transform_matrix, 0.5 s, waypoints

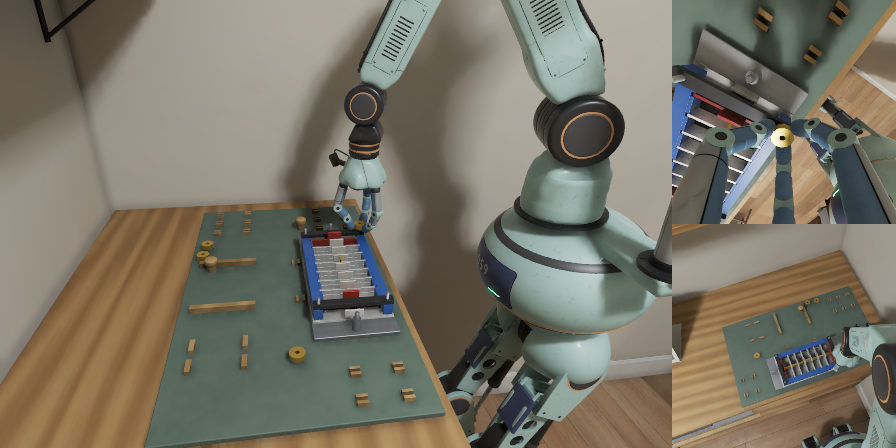R 341 -110 927, 0 0 -100, -100 -2 0, 20, tips 0 -19 147, 15 8 147, -15 9 147. Base. Camera 524 690 1353, -14 -87 -47, -99 15 2
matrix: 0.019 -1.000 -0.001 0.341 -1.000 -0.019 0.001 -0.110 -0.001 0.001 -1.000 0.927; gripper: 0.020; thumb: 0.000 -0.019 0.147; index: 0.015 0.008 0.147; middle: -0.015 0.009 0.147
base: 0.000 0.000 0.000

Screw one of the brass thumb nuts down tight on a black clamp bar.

matrix: -0.150 -0.989 -0.001 0.341 -0.989 0.150 0.002 -0.110 -0.002 0.001 -1.000 0.926; gripper: 0.030; thumb: 0.000 -0.023 0.146; index: 0.020 0.011 0.147; middle: -0.020 0.011 0.147
